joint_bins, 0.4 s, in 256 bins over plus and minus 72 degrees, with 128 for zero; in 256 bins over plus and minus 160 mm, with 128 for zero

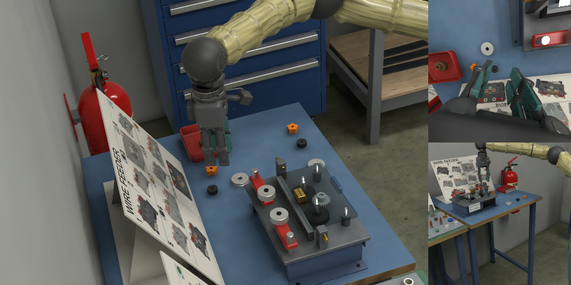R joints 113 43 77 71 -74 -99 -112, 878 -369 132, -1 1 -100, 65 76 0, 38. Torso joints 444. Camera 1401 611 1009, -37 -70 -61, -84 54 -11

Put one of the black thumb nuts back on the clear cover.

120 131 127 128 124 136 96 86 129
